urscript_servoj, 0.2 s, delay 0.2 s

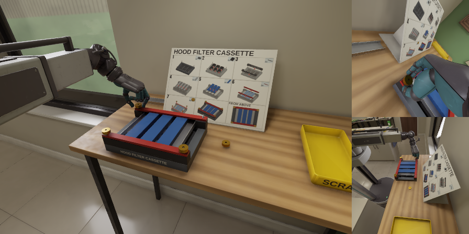R joints 2 86 154 -37 -81 86, 714 -125 86, 2 1 -100, 12 -99 0, 32, tips 15 24 122, 23 71 123, 6 71 123, -9 32 78, -18 32 70. Torso joints 710. Base. Camera 32 -383 425, 85 13 -50, 12 -99 -6
servoj([0.0286, 1.5021, 0.154, -0.6392, -1.4079, 1.5071])
rq_move(166)
set_thumb([0.015, 0.024, 0.122])
set_index([0.023, 0.071, 0.123])
set_middle([0.006, 0.071, 0.123])
set_ring([-0.009, 0.032, 0.078])
set_little([-0.018, 0.032, 0.070])
set_torso([0.710])
set_base([0.000, 0.000, 0.0000])

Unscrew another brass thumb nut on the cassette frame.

servoj([0.0307, 1.5089, 0.233, -0.5654, -1.8331, 2.0777])
rq_move(194)
set_thumb([0.015, 0.028, 0.122])
set_index([0.023, 0.064, 0.123])
set_middle([0.006, 0.065, 0.123])
set_ring([-0.009, 0.031, 0.078])
set_little([-0.017, 0.032, 0.070])
set_base([0.000, 0.000, 0.0001])
